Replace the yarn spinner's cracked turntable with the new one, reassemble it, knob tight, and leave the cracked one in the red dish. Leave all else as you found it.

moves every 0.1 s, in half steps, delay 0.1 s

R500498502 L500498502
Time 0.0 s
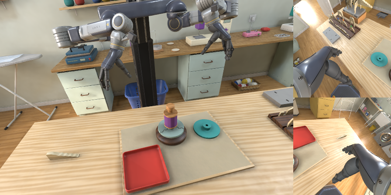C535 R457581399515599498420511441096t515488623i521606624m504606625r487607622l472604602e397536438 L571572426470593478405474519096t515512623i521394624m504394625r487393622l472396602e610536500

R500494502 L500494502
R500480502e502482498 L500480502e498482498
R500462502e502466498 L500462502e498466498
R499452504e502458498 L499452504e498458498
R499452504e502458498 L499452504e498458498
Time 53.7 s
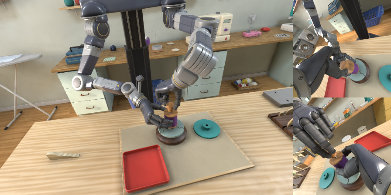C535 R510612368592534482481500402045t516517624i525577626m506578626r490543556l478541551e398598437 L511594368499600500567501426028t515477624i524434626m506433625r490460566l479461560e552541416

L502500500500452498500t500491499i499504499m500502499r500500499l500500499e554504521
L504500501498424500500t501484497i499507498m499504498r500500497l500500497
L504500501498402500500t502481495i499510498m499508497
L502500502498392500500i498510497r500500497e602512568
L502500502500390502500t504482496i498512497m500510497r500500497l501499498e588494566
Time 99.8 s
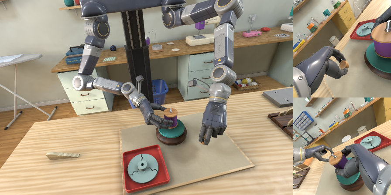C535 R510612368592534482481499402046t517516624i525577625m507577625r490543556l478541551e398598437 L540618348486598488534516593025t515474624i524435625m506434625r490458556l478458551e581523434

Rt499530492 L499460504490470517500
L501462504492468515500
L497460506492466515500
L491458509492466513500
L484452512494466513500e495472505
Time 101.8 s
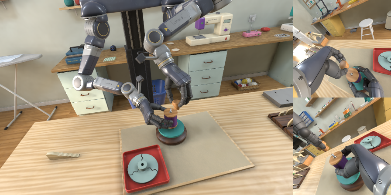C535 R510612368592534482481500402046t517516624i525577625m507577625r490543556l478541551e398598437 L516589365497599488421505561025t515474624i524435625m506434625r490458556l478458551e560513423

L480504514514486498500
L489502509510490497500
L493502505
hold
L502498502500500500500
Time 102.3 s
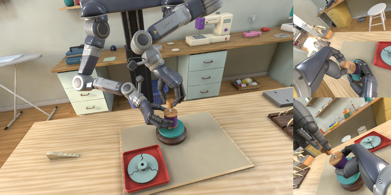C535 R510612368592534482481500402046t517516624i525577625m507577625r490543556l478541551e398598437 L511590368500600500414500551025t515474624i524435625m506434625r490458556l478458551e552515419

L502498500
hold
hold
L500500502
L500502502
hold
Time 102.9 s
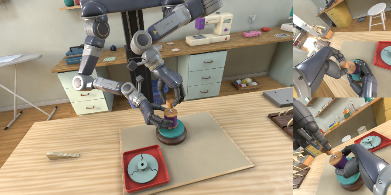C535 R510612368592534482481500402046t517516624i525577625m507577625r490543556l478541551e398598437 L511590368500600500414500551025t515474624i524435625m506434625r490458556l478458551e552515419

L500502500
Rt498530492m499486496 L498502500
L498502502
L500502502
L502504502
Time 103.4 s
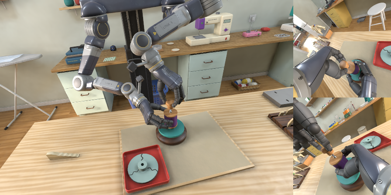C535 R510612368592534482481500402046t517516624i525577625m507577625r490543556l478541551e398598437 L511591368500600500414500551025t515474624i524435625m506434625r490458556l478458551e552516418

L502506502
L500506502
L500504502
L500504502
hold
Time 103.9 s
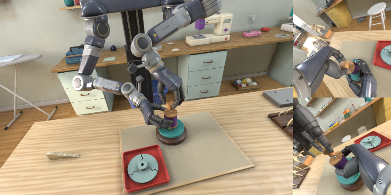C535 R510612368592534482481500402046t516516624i525577625m507577625r490543556l478541551e398598437 L511593368500600500414500551025t515474624i524435625m506434625r490458556l478458551e552517418

hold
hold
L500502502t502476492i498512496m500512495r500499500
L500506502t501478494i498511497m500511496
L500506502500502500500t501480494i499510497m500510496
L500504500500508500500t501481494m500509496
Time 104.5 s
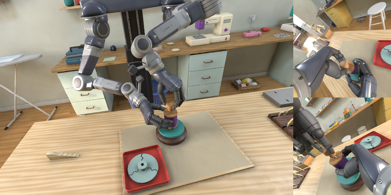C535 R510612368592534482481500402046t516516624i525577625m507577625r490543556l478541551e398598437 L511594368500600500414500551025t515474624i524434625m506434625r490457556l478458551e552517418

L500502502500526500500t501482495i499509498e517488508
L500500502500546500500
L500500502500574502500t501483496m499509497e557482527
L500500502500598502500
L500500502500606500500i498508497e584490549
